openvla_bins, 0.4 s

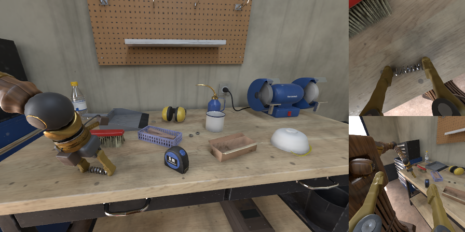R 268 -38 87, -93 -5 35, 35 9 93, 100. L -223 149 407, 7 76 64, 99 5 -16, 70. Camera 293, -1 -94 -34

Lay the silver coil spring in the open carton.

128 128 128 128 128 128 255 128 128 128 128 128 128 143
